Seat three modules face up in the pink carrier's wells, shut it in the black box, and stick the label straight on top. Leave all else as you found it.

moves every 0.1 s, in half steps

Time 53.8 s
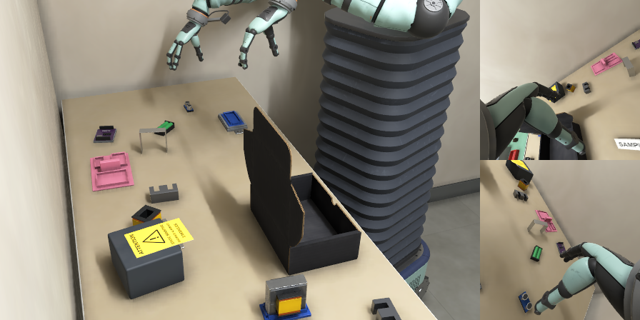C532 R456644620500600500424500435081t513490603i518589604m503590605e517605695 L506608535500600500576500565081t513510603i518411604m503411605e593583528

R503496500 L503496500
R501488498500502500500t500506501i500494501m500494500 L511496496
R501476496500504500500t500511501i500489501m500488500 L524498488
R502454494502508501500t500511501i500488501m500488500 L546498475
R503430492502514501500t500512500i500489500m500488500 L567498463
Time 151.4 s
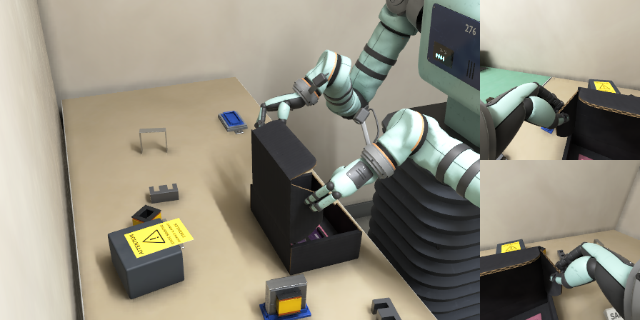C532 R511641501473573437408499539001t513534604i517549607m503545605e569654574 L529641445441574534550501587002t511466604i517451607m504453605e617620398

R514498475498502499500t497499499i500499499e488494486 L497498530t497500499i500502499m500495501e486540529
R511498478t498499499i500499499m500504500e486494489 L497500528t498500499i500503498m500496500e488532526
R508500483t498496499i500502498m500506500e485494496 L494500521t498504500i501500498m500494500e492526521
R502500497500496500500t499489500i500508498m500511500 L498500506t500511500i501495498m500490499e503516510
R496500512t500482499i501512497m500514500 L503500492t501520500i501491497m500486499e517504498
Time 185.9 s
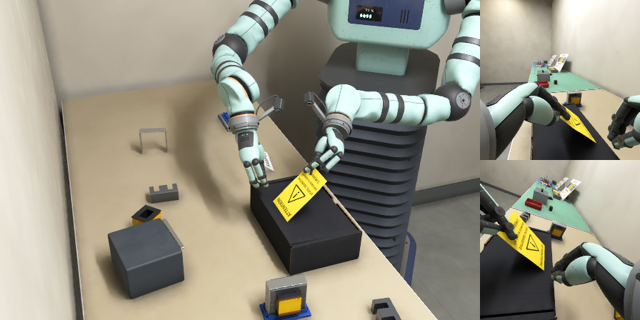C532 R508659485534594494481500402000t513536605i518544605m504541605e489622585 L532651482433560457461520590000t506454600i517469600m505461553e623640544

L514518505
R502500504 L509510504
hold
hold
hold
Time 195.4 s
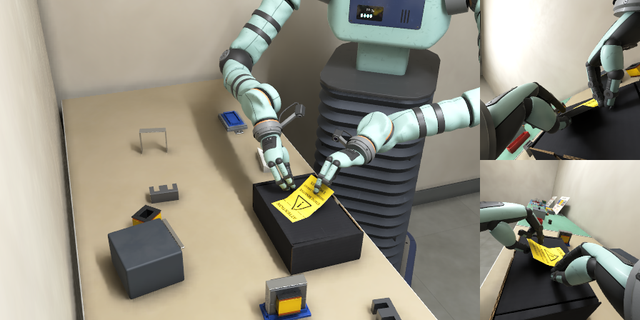C532 R523664492545585473472484405000t513536604i518544605m504541604e492636598 L537660480448576460541562567002t513471603i513450604m505463562e640622523

L492498507484514468500t500503501m500500501e481456478
L492496507485512466500
L494498508485512466500
L493498510487512468500
L496498509489510474500
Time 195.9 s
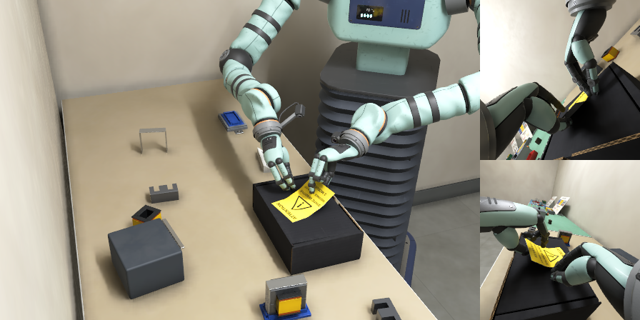C532 R523664492545585473472484405000t513536604i518544605m504541604e492636598 L535661481468583454566555551007t513474604i513447605m505463563e635612518

L498500509492508481500
L501500506496506489500
L500498503499502494500
Ri500498499
L500498503500500500500
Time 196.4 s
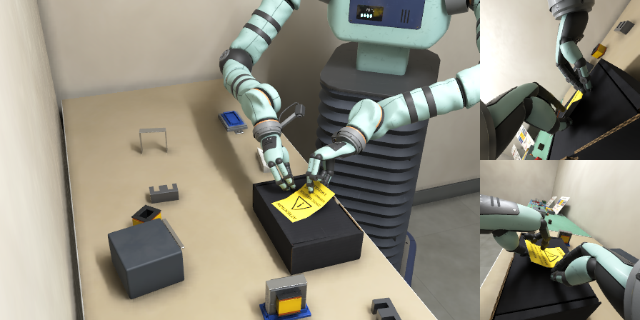C532 R523664492545585473472484405000t513536604i518544605m504541604e492636598 L535661482474584451573550546007t513474604i513447605m505463563e633609517

hold
hold
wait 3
L499498502
hold
hold
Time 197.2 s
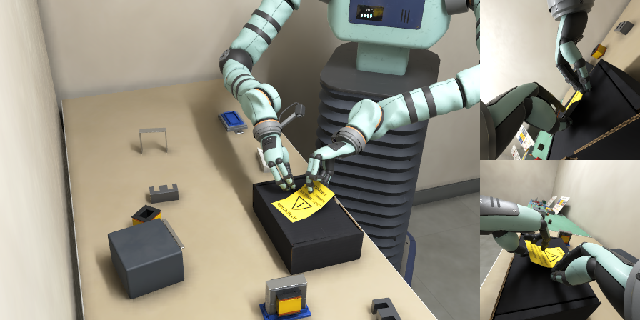C532 R523664492545585473472484405000t513536604i518544605m504541604e492636598 L535661483474583451573550546007t513474604i513447605m505463563e633609517

hold
L500498500t500495500i501505500
L498500499
Lt500495500
Lt500495500i500505500
Lt500495500i500505500
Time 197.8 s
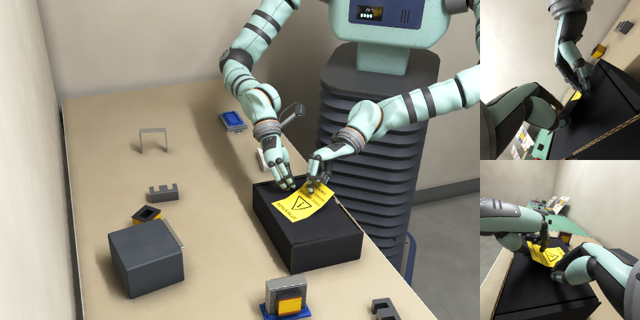C532 R523664492545585473472484405000t513536604i518544605m504541604e492636598 L535662482474583451573550546000t513469605i514452605m505463563e633609518

hold
Lt500496500i501504500
Lt500495498i501506498m500500499
Lt501490496i502511496m500500497
L500496500t501487494i502514493
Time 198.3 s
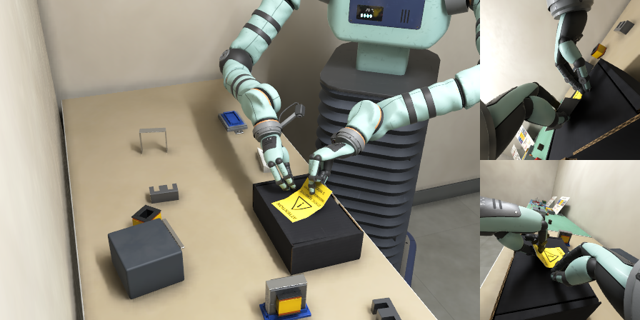C532 R523664492545585473472484405000t513536604i518544605m504541604e492636598 L535662482474583451573550546000t513466605i514456606m505463562e633609518

L499494502i502513494m500500497e494492498
Ri499497499 L497490500499500502500t501487495i503514494m500500497
L496488499
L496488499m500500497
L494488498499500502500
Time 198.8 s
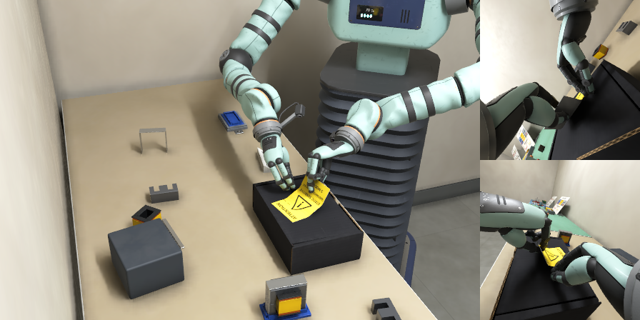C532 R523664492545585473472484405000t513536604i517545605m504541604e492636598 L534660482473583451573551546000t513464604i514456605m505463557e632608517

L494488498m500500497
Ri500497499 L494488498499500502500
L494488498499500502500
L496488499498500503500m500500498
L496490499498500503500
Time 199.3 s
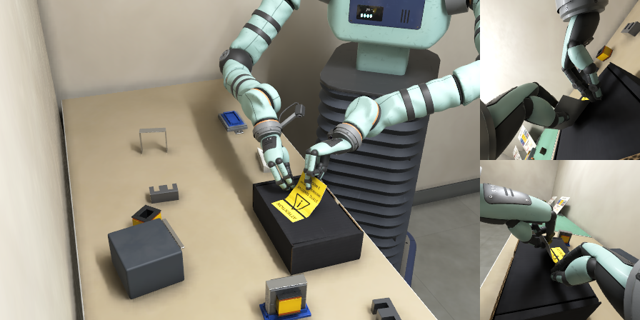C532 R523664492545585473472484405000t513536604i518545605m504541604e492636598 L532658481472582450572553545000t513464604i514456605m505463554e631607517

L496490499498500503500
L496488499498500503500
L496486499498500503500
L496486499496500505500
L496486499
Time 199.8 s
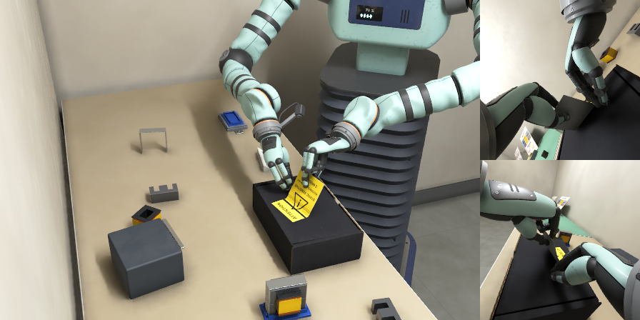C532 R523664492545585473472484405000t513536604i518544605m504541604e492636598 L531656480469580448570556544000t513465604i514457605m505463553e631608518

L496484499498500503500
L496482499498500503500
L497488498498500503500
L495490496498500503500
L495490496498500503500
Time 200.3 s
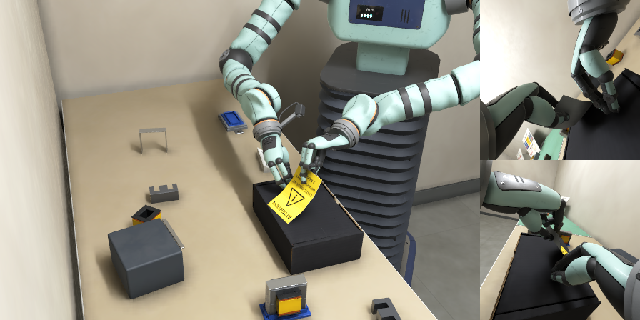C532 R523664492545585473472484405000t513536604i518544605m504541604e492636598 L529653479467578446569559543000t513464604i514457605m505463553e630608518

L494488498498500503500
L494488498498500503500
L495488496498500503500
L497490498499500504500
L496490499499500504500e494494498
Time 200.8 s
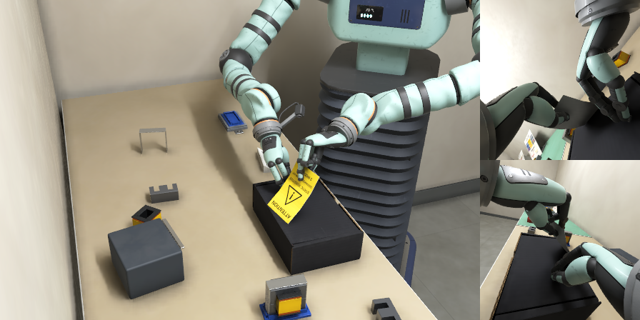C532 R523664492545585473472484405000t513536604i518544605m504541604e492636598 L528650478465576445567562542000t513464604i514457605m505463553e629608518

L494490498498500503500e493494500
L495488496498500503500
L497488498498500503500
L496490499498500503500
L496490499498500503500
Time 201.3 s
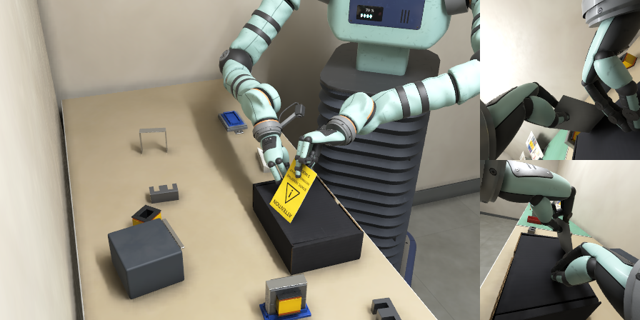C532 R523664492545585473472484405000t513536604i518544605m504541604e492636598 L526648477462573444565565541000t513464604i514457605m505463553e628607518

L497488498498500503500
L497488498498500503500
L496488499498500503500
L496488499498500503500
L497488498498500503500
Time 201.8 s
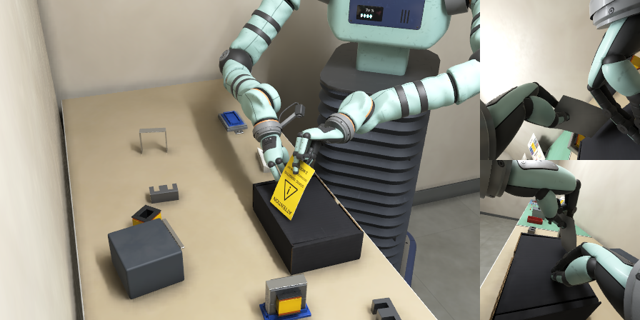C532 R523664492545585473472484405000t513536604i518544605m504541604e492636598 L525645476460571442563567539000t513464604i514457605m505463553e628608518

L497488498498500503500
L496488499498500503500
L497490500498500503500
L500492500
hold
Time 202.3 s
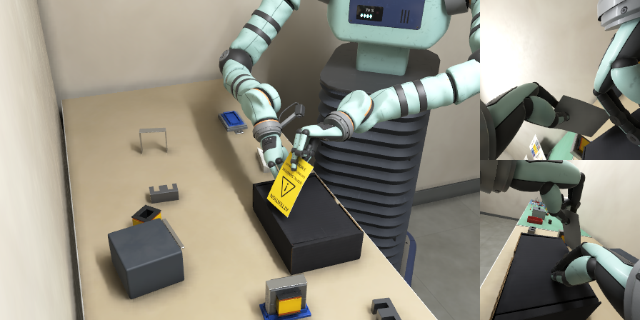C532 R523664492545585473472484405000t513536604i518544605m504541604e492636598 L524643475458569441561569538000t513464604i514457605m505463553e627608518

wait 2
R500504503 Lt502489496i502512495m500499499
R498500506 L502496501
R494492508504500501500t500503498 L506494502500504500500t502490496
R487486508506498505500 L512494504500510500500i502511495
R476480502511496508500i500498500 L522498507500516503500i502511496
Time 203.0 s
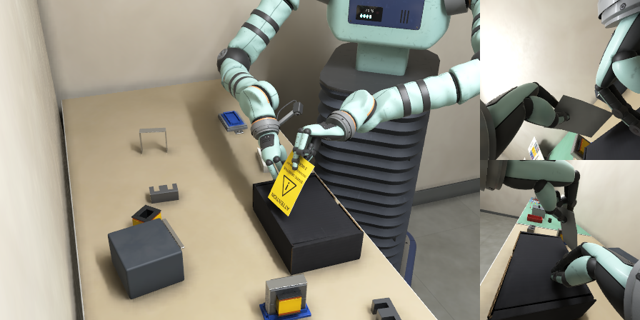C532 R521663493544586475473487405000t513536604i518544605m504541605e490635598 L525642475456569442562569536000t513464604i514457605m505462552e630607518

R468482496514494511500t500503499 L531500508500522503500
R467486488516494512500 L534504508499524502500e544496491
R468490483516494512500 L534510508499522502500e541502495
R471492478513496510500 L531520508500514503500e533516502
R475494476510496507500t500504499i500498499 L528530509500508500500e527528508
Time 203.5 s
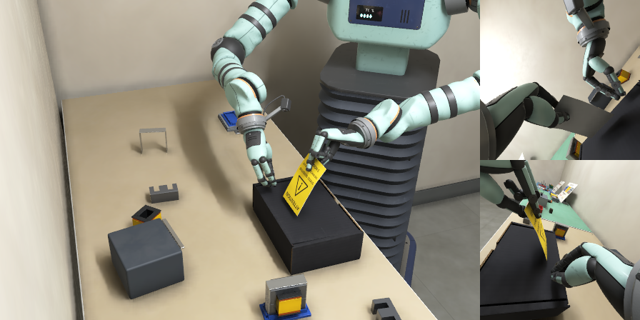C532 R512661489536593490479497402000t513536604i518544606m504541605e487626590 L533646478445568451566571524000t513464604i514457606m505462552e641608516

R482496481508498506500 L523534510500504500500e517532510
R490496487 L520532507
R496496495500500503500t500504499i500497499 L514522505
L509514504
L505506504
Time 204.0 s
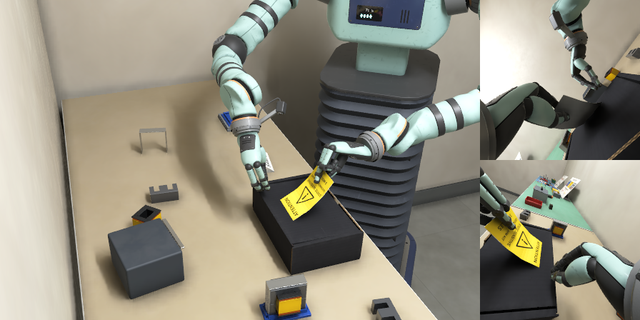C532 R509661486533594494480500402000t513536604i518544605m504541605e488623585 L537654479444568452567571523000t513465604i514457605m505462552e645614518

hold
hold
R506496495 L500496503500498500500
R514494488 L499496502t502491497
R522492477 L496498502502496501500
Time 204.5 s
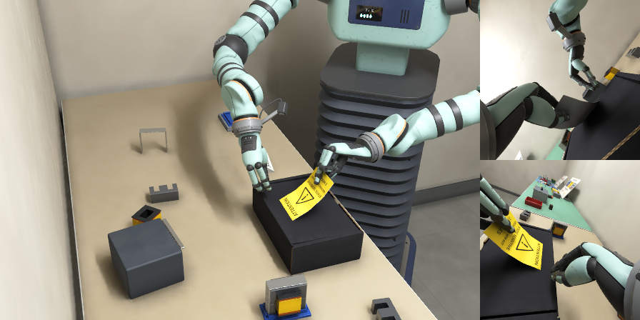C532 R510661485533594494480500402000t513536604i518544605m504541605e490622584 L537654479445568452567571523000t513465604i514457605m505462552e645615518

R530492467 L495500504502494501500
R532494464500500500500 L495500504502494501500
R532494467 L496502502
R529500472 L499504502
R524508478 L499504502
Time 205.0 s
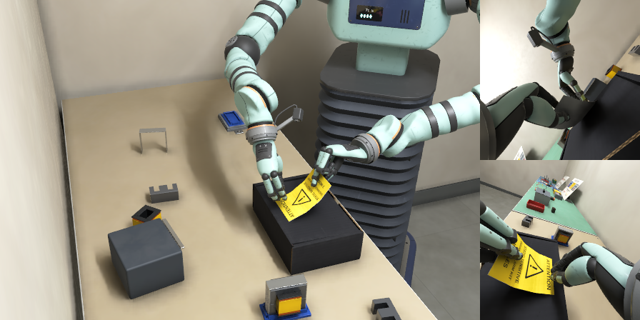C532 R517661475534594494480501402000t513536604i518544605m504541605e498620575 L535655479446568451565571527000t513465604i514457605m505462552e643616519

R515512486 L500502503
R510512493 L500502503
R507510498
R502508501
R502506504
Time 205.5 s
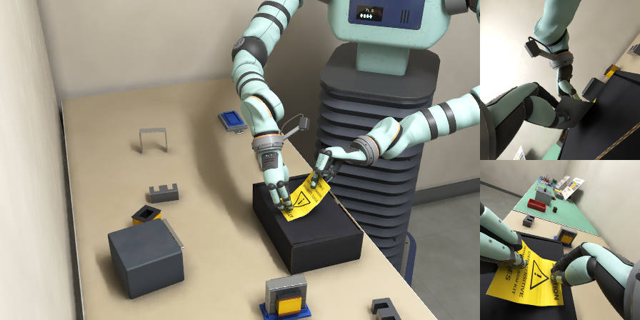C532 R520664472534594494480500402000t513536604i518544605m504540604e502620572 L535656479446568451565571527000t513465604i514457605m505462552e642617520

R502506504
hold
hold
R501506506t501508497i499495498m500499500 L502498501
R502508507t501511496i499493497 L503498502501498498500
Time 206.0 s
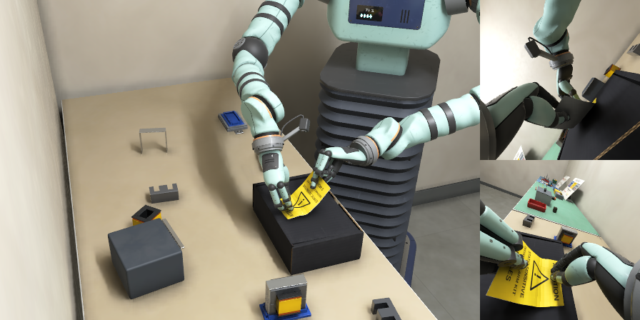C532 R520664472534594493480500402000t513536604i518544605m504540603e502620572 L535657479446568451565571527000t514465604i514457605m505462552e642617520

R504508508 L503500502
R507510510m500499500 L503502502
R510508510 L505504504
R511506508 L504504501
R514506508 L504504501
